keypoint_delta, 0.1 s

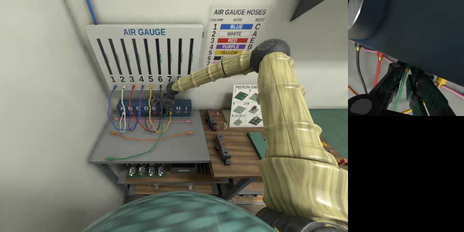R -82 642 677, -33 94 -1, 94 33 1, 13. Base. Camera 1564, 0 70 72, 100 0 0

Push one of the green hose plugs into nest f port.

R500500502513505503488496503 B500500500
